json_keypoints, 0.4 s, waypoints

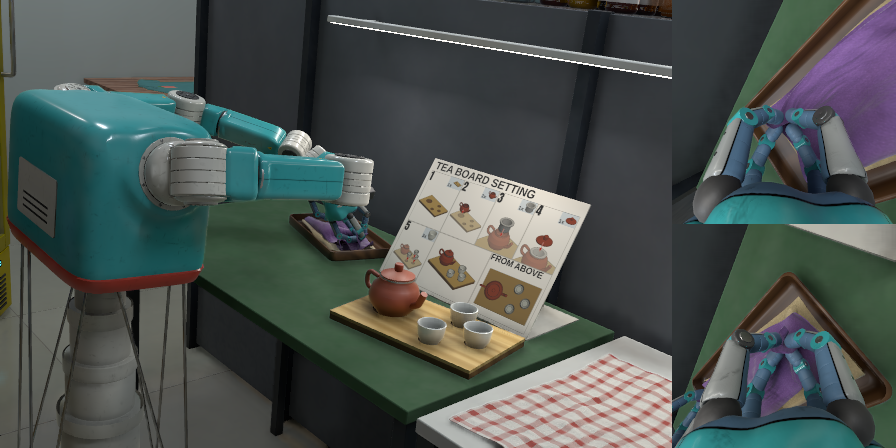R 614 -61 42, 57 -16 -81, -77 22 -59, 10, tips 0 -12 121, 10 0 120, 0 12 120, -10 0 119. L 677 105 40, 56 -16 -81, -27 -96 0, 10, tips 0 12 121, 10 0 120, 0 -11 121, -12 0 120. Base. Camera -584 -1384 628, 62 73 -30, 78 -62 9
{"right": {"points": [545.4, -41.6, 139.1, 625.4, -64.6, 51.3, 602.0, -57.9, 33.5], "thumb": [0.0, -12.0, 120.6], "index": [10.0, 0.0, 119.9], "middle": [0.0, 11.5, 119.8], "ring": [-9.7, 0.0, 118.9]}, "left": {"points": [609.5, 124.0, 136.9, 673.2, 90.4, 39.8, 681.2, 118.8, 39.7], "thumb": [0.0, 11.7, 121.2], "index": [9.7, 0.0, 120.1], "middle": [0.0, -11.2, 120.8], "ring": [-12.1, 0.0, 119.7]}, "base": [0.0, 0.0, 0.000]}

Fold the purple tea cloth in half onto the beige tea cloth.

{"right": {"points": [541.1, -40.2, 158.2, 636.1, -67.6, 82.0, 582.6, -52.1, 41.0], "thumb": [0.0, -32.0, 122.6], "index": [30.9, 0.0, 123.6], "middle": [0.0, 31.1, 122.9], "ring": [-31.3, 0.0, 122.6]}, "left": {"points": [609.4, 123.6, 155.7, 664.4, 59.5, 58.6, 689.8, 149.0, 58.5], "thumb": [0.0, 42.7, 123.2], "index": [43.4, 0.0, 123.5], "middle": [0.0, -43.3, 123.4], "ring": [-43.1, 0.0, 123.7]}}
